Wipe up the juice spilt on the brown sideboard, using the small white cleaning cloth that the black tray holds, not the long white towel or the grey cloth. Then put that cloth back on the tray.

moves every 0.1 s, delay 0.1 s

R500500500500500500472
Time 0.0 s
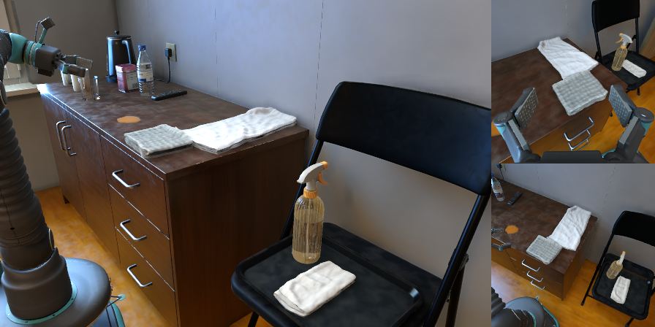C524 R389554534594531515516502401096e371548436

R504501499
R509502496500501501500
R519504492500502503500
R530508487501502505500
R540511482501503506500
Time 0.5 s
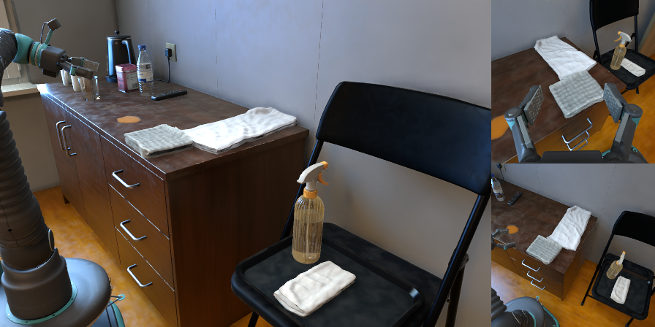C524 R395555531593534514514502401075e370548433

R545512479501503507500
R548514477501503508500
R548514475501504508500
R547515475500504507500
R547516474500504507500
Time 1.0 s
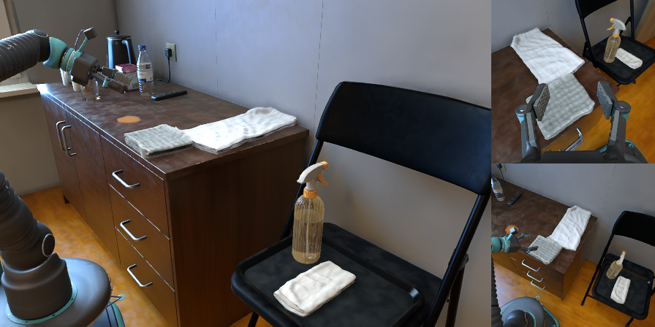C524 R419563520588546508507505400068e359552421

R547517473501504507500
R547517473501504507500
R546517473501504507500
R545518472500504507500
R545519471500505507500
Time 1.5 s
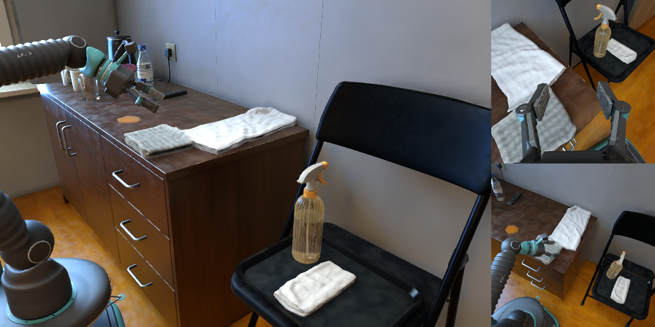C524 R444572505582557503499507400068e339552426

R545519471500505507500
R545520471500505507500
R544521471500505506500
R544522471500505506500
R543522471500505507500
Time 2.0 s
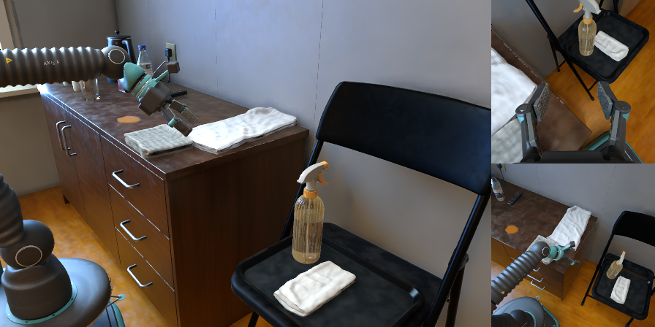C524 R467582490574567497489507401068e338548445

R543523470500505507500
R543524470500505506500
R542525470499505506500
R541526470499505507500
R541527471500505507500
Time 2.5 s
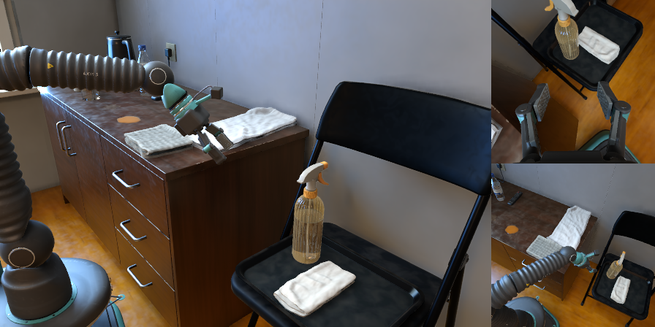C524 R488595474564576491480505402068e355545457

R541527471500506506500
R540528471499505506500
R539529471499505505500
R538531472499504504500
R537532473499503504500
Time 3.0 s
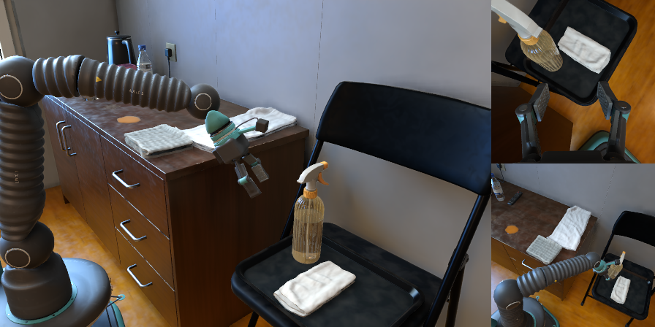C524 R509609458554583485471502404068e380546460

R536534473499502503500
R535535474500502501500
R534537476
R533539477
R529539480
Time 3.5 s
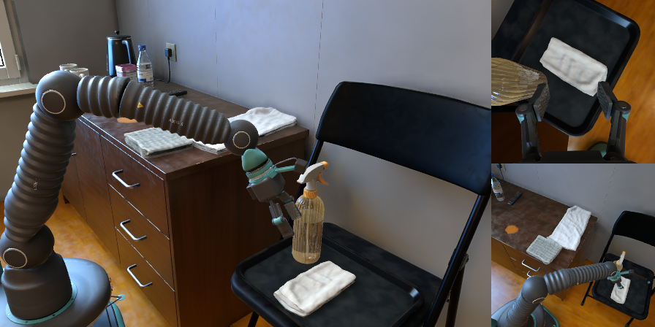C524 R528628444550585484468501405068e403553457

R524537484
R517530489
R511520494
R506510498
R502504499
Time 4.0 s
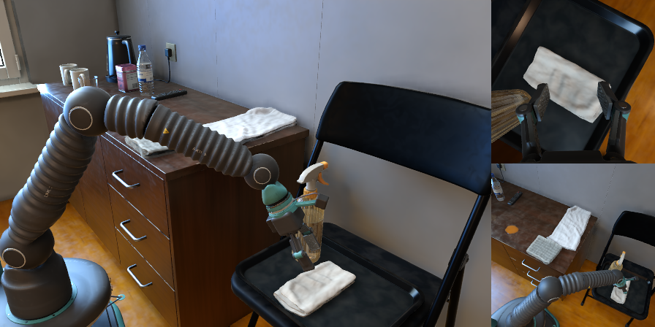C524 R538644438550585483468500405068e418561454

hold
hold
hold
R501504501
R504511502
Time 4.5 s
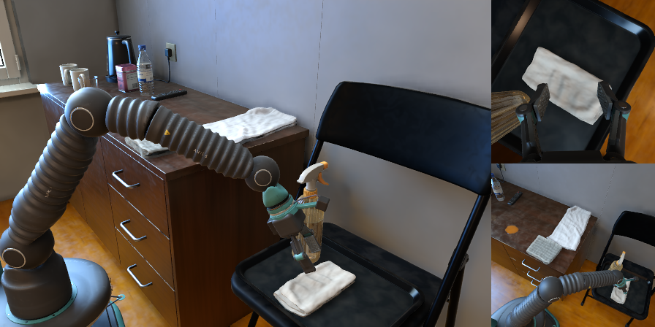C524 R538644438551585483468500405068e418562454

R508521504
R511529506
R510533506
R508533504
R504528502
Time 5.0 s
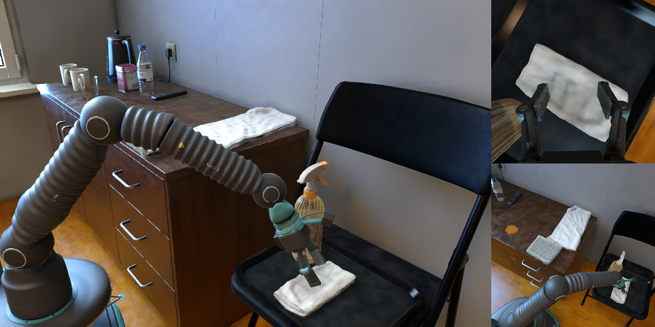C524 R542657440550585483468500405068e425566455

R501523501
R500515500
R500509500
R500508500
R500506500500500501500
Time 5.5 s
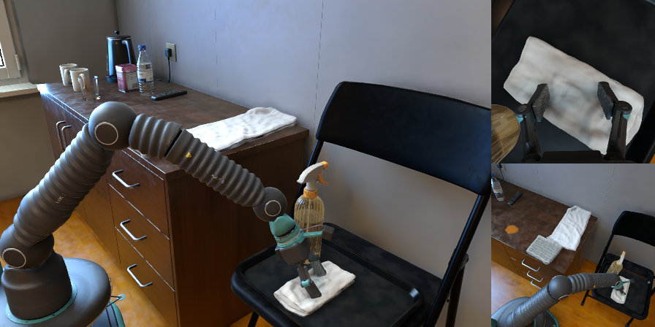C524 R543665440551584483468500405070e429569455

hold
R500505500
hold
hold
R500505500500500501490
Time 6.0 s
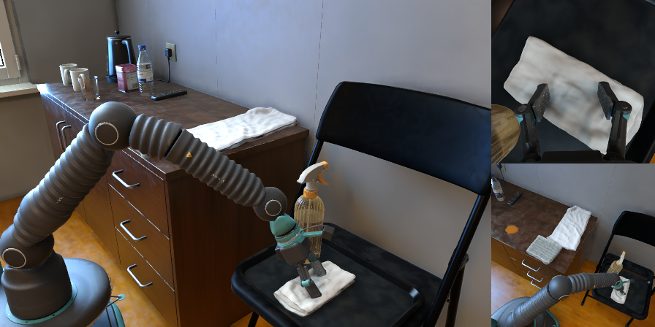C524 R543665440551584483468500405069e429570455

R500504500500500501490
R500504500500500500490
R500503499501500500490
R500504499501500501490
R500504500500500501490
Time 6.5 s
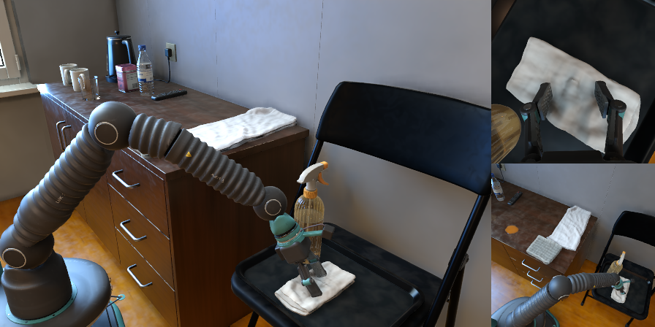C524 R543664440551584483468501405058e429569455

R500505500500500501490
R500504500500500500490
R500504499500500500490
R500504499500500501490
R499504499500500501490
